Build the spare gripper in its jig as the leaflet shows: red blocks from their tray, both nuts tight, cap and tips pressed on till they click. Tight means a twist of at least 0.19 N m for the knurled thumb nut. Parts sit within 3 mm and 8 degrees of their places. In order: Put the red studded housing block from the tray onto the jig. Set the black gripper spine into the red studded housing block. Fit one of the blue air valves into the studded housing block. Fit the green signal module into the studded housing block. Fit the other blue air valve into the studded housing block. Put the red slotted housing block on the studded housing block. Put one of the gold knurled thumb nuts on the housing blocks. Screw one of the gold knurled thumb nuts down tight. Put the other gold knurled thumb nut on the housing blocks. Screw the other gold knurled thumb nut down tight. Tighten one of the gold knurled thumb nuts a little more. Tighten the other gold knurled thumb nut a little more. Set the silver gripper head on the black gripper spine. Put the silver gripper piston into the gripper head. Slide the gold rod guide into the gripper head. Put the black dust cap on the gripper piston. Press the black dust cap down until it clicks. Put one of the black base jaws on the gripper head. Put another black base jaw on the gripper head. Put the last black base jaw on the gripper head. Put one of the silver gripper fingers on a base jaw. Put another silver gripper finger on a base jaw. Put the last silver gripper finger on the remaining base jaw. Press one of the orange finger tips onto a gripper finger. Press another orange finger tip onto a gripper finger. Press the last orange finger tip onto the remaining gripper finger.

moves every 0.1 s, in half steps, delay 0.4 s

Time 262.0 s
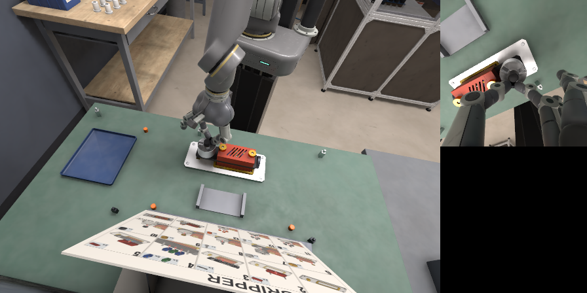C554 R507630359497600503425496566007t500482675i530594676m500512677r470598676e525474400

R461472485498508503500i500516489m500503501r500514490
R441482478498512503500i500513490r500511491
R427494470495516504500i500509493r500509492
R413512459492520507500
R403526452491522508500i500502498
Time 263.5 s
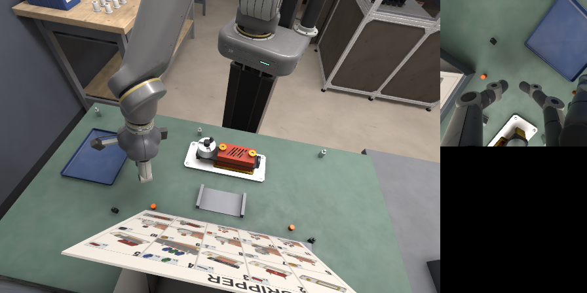C554 R452637322479598494466498594022t500477675i530625657m500522678r470624657e510495378

R479514459495510506500
R488508473496506505500
R495504486
hold
hold
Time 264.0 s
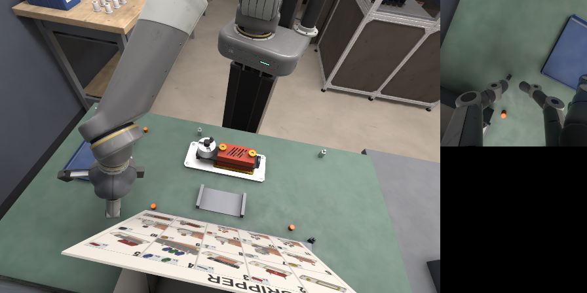C554 R442642307472596494479500598022t500477675i530625657m500522678r470624657e510511366

hold
hold
hold
hold
R500500500500494500500
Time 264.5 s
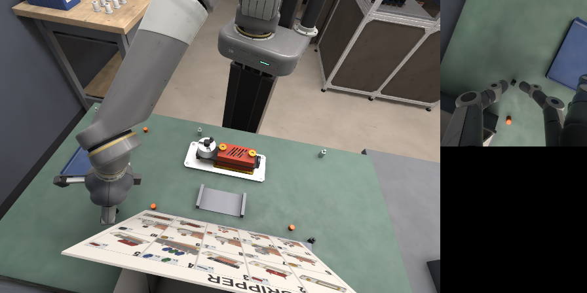C554 R441643305471596494479500598022t500477675i530625657m500522678r470624657e511512365

R500498500501484498500
R499498502501470498500e469486521
R497500500501458498500
R498500503502446497500
R499500502502434497500
R496498502501424496500
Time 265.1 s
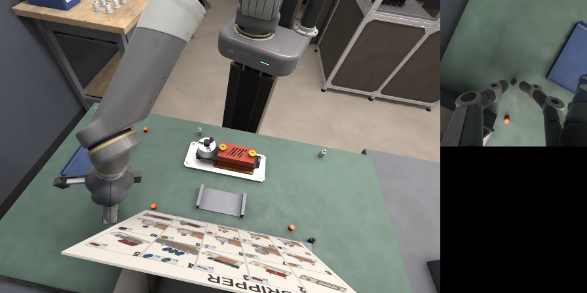C554 R441643305473596491467500594022t500477675i530625657m500522678r470624657e507511368

R496500502504418495500
R496500502504414495500
R497500500504414495500e412524559
R496498502505414496500
R494498501504414498500
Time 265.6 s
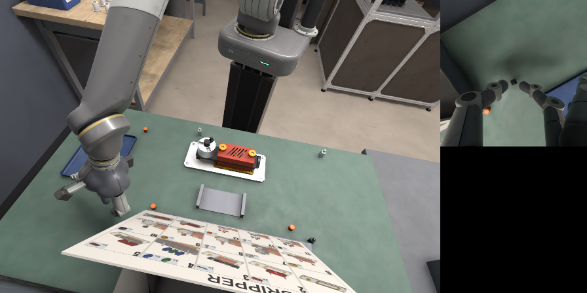C554 R441643305487597479412498548022t500477675i530625657m500522678r470624657e490508380

R497502498504414498500
R498502499506414499500
R498500499504414501500
R498500499504416501500
R498500499503422502500
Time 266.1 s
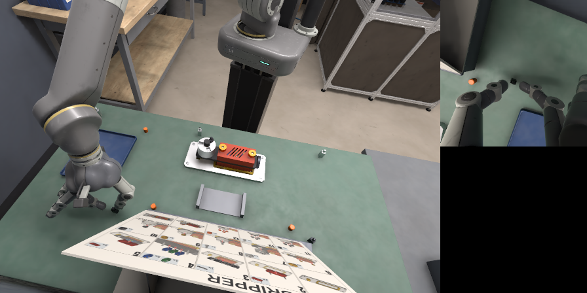C554 R440643305506598481406499467022t500477675i530625657m500522678r470624657e472517391

R498500499503428502500
R500500500503440502500
R501502498502454501500
R500500497502468501500e499516494
R500500500502480501500
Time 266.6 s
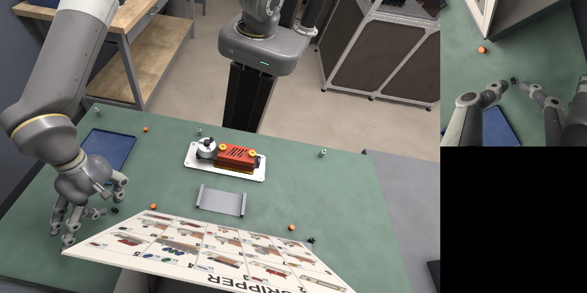C554 R440643305514599492453500411022t500477675i530625657m500522678r470624657e468527389

R500506500500490500500
R501512498
R500522500
R500528500
R500526500
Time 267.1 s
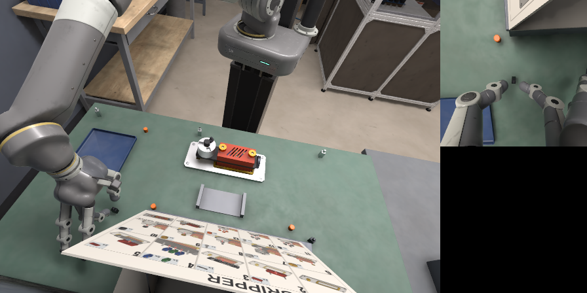C554 R440643305515599496475500403022t500477675i530625657m500522678r470624657e467531388

R500516500
hold
hold
R500500500
hold
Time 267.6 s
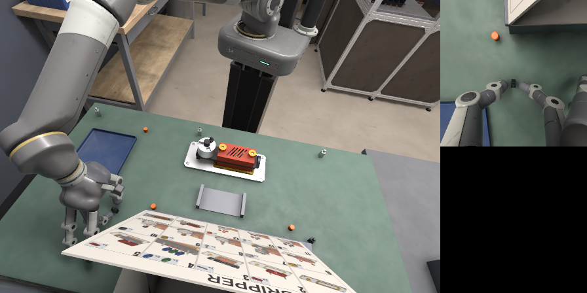C554 R440649305515599496475500403022t500477675i530625657m500522678r470624657e467535386

Rt500503501m500495500
Rt500504501
Rm500494500
Rt500505500m500494500
Rt500506500m500494500
Rt500506500m500494500
Rt500506500m500494500
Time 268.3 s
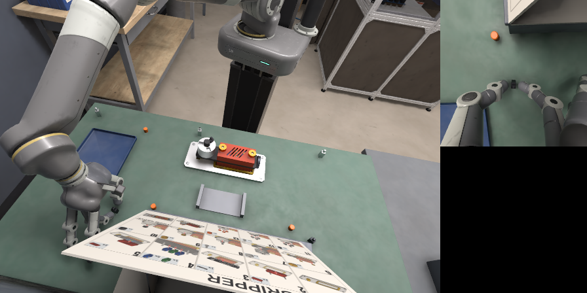C554 R440649305515599496474500403014t500479676i530625657m500517678r470624657e467535386

Rt500503498i500499501m500494497
Rt500507496i500496504m500487493r500495504
Rt500512494i500493506m500480489r500493506
Rt500513494i500492507m500481491r500492506
R502492504i500490508r500492506
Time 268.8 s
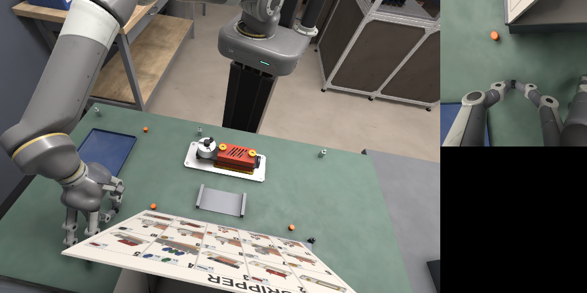C554 R440649305515599496474500403005t500484677i530625657m500513679r470624657e467535386

R504484508i500492506r500492506
R510476523r500492505
R519472537499498502500i500496503r500492505
R530464556i500497502r500492505
R544460571r500492505
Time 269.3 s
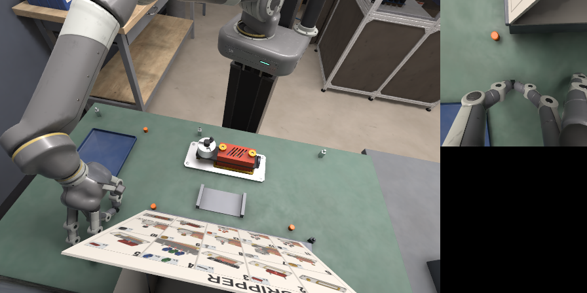C554 R440648305515599496474500403002t500485675i530614666m500510677r470615664e467533387

R558462586498498499500r500492504e504414571
R569466595498496499500r500492504e510414576
R580468596498496499500r500493504e522414570
R589468591498498499500e532418560
R598470582498498499500e541424551
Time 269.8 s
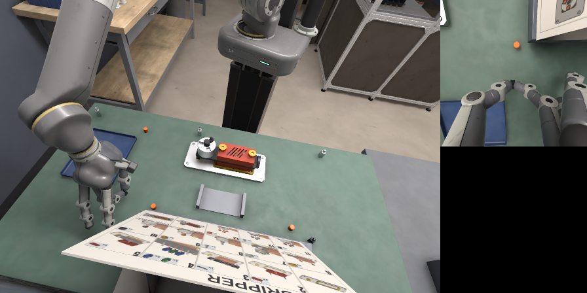C554 R449640319514599495475499403002t500485675i530608670m500510677r470603672e467512401

R603470573e547432543
R604472561501498498500
R599474552500496500500
R585478540
R568482529500498497500
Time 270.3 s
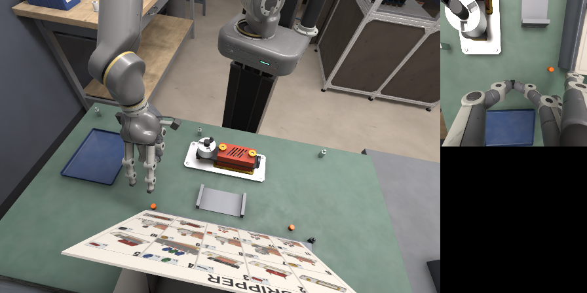C554 R473631344513599492478495403002t500485675i530608670m500510677r470595676e478490418

R548488519
R530492510
R516496502
hold
hold
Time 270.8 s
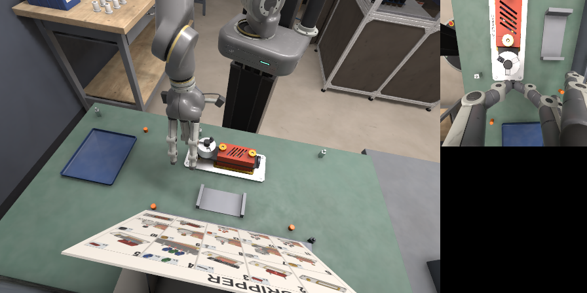C554 R496625355513599491480494402002t500485675i530608670m500510677r470595677e490478422

hold
hold
hold
hold
R500502500
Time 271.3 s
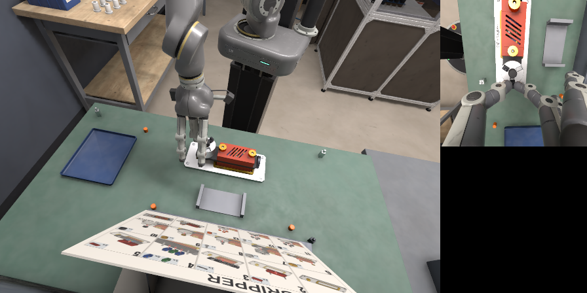C554 R499624356513599492480495402002t500485675i530608670m500510677r470595677e491478422

R502506501500500497500
R503510500499498494500
R500512500
R500512500
R501510498
R501510498
R499510502
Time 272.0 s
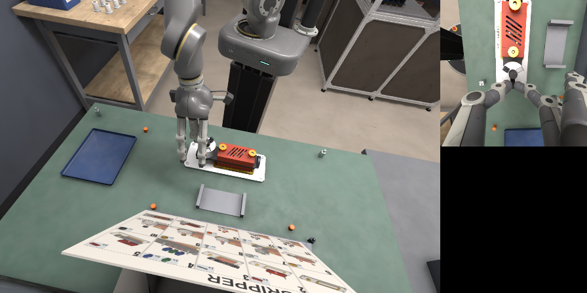C554 R499626356516598492481495402002t500485675i530608670m500510677r470595677e488480422

R499510502
R500510500
R501512498
R500512500
R500508500
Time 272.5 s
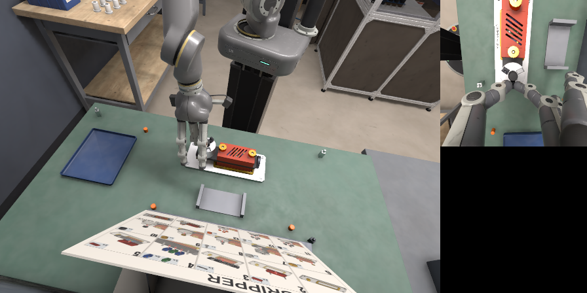C554 R499629356516598492481495402002t500485675i530608670m500510677r470595677e487481420

R500500500
hold
hold
hold
hold
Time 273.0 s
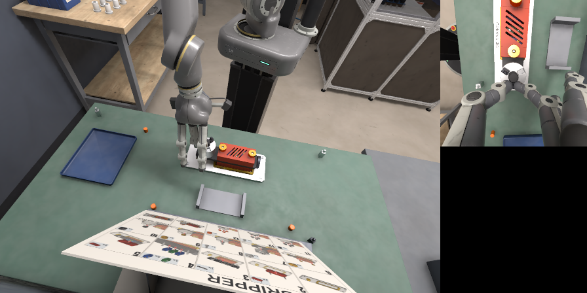C554 R499631356516598492481495402001t500485675i530608670m500510677r470595677e486482419

hold
R500498500t500510496m500486494
Rt500504499m500494498
Rt500499500m500501500
R500498500t500498500m500502500
R500490500t500497500m500503500
R500482500t500496500m500504500
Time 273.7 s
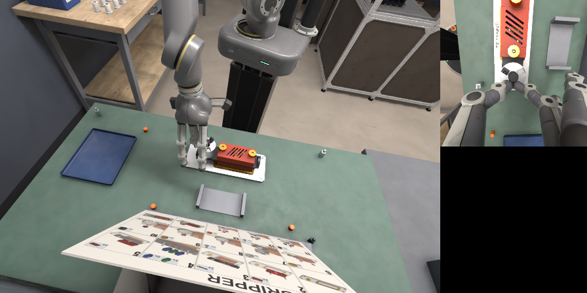C554 R499631356516598492481495402003t500485676i530608670m500511678r470595677e486482419

R504470498500498500500t500493500i500507495m500508500r500513493
R514462495500492500500t500495500i500512491r500517491
R527460488500480500500t500496500i500512490r500517490
R545462481501470498500r500515489
R563470470503456500500i500507494m500501500r500512491
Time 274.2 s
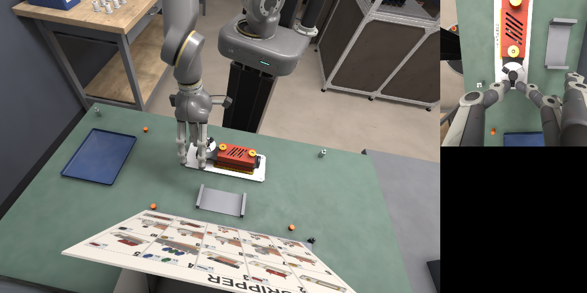C554 R500627356516598492481495402012t500480676i530609670m500516678r470597676e488480421

R580480460502442501500m500501500r500511491
R596494450502430501500
R606504443503424500500i500501499
R610510435500418500500r500504496e498552400
R609512429500416500500
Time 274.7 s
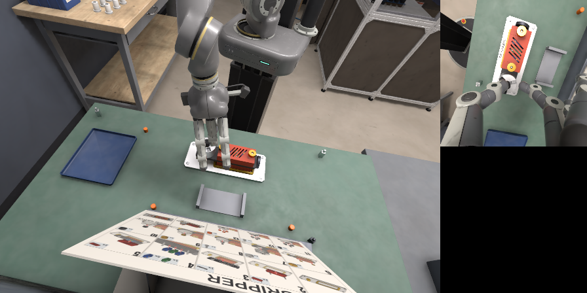C554 R516618348517599500523496403021t500477676i530624658m500521678r470623659e492479418

R607512425499416502500r500505496
R605510421499416502500
R600510418499416502500
R595510414499416502500r500501499
R592512409496416502500
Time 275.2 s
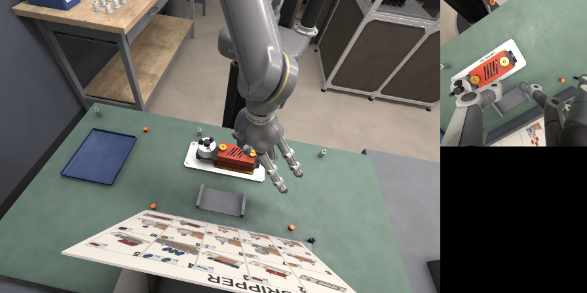C554 R546620329511599513586497449022t500477676i530625657m500521678r470623658e495492391

R587512405496418502500e584566423
R579514409496422502500e585568434
R568520414496428502500
R556530427496440502500
R543538440497454500500
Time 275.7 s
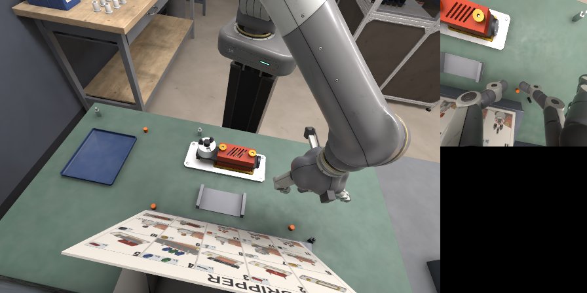C554 R571623304498599516596498526022t500477676i530625657m500521678r470625657e515510365

R528546456496468499500
R515550471496478499500
R505548486
R501542496497498500500
R498530499
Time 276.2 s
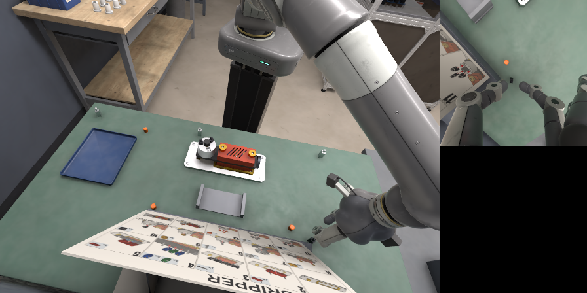C554 R583634287490599512574499567022t500477676i530625657m500521678r470625657e535527353

R498520499
R496512499t500498501
hold
Rt500497501
hold
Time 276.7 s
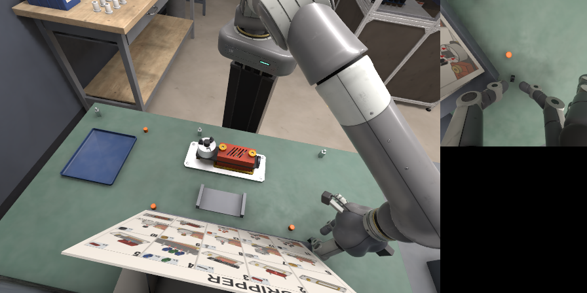C554 R585642286490599511572500569020t500478675i530625657m500521678r470625657e538534351

R494500501t500496501
hold
Rt500495501
hold
Rt500495502
hold
Rt500495502
R493502500505508504500
R491506498510514507500
R488512499513520510500t500495501
R486520499514522511500
R484528501511518508500
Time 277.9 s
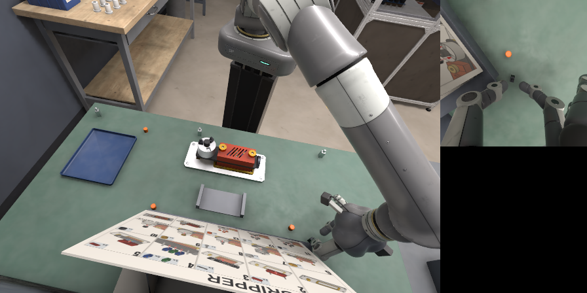C554 R585643286489599512573500568021t500477676i530625657m500521678r470625657e539535351

R483534502506512505500t500492502
R482536504t500491503
R482538504504504501500t500489503
R478530503t500488504
R475520503502506497500t500486504
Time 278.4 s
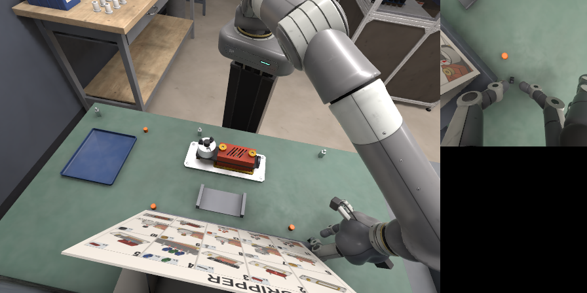C554 R585644285483596522581501558018t500480674i530625657m500521678r470625657e550544350

R473516502t500486504
Rt500485504
Rt500496503m500496500
Rt500501501
Rt500503501m500495500
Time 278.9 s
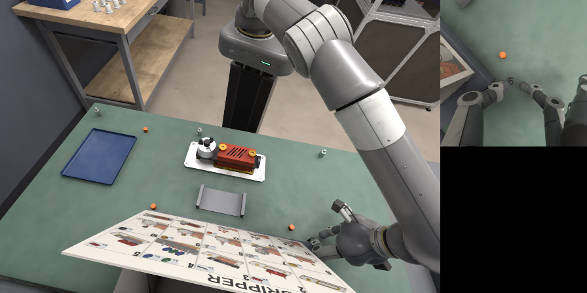C554 R586648286481595523581503559018t500480675i530625657m500521678r470625657e553546350

R476516505t500502501m500495500
Rt500501501m500495500
Rt500500502m500495500
Rt500496502m500499500
R481514505t500499500i500497503m500492496r500497502
